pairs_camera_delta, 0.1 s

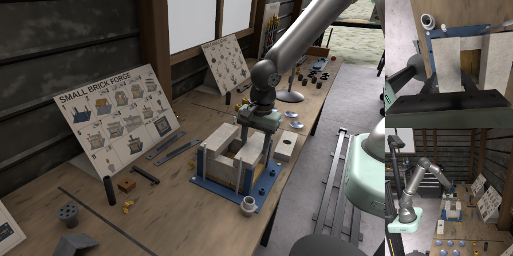R 188 55 732, 0 86 52, -83 -29 47, 56. Base. Camera 556, 0 -86 -52

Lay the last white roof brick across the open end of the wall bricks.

position x=+1 y=+3 z=+1 grip=-10
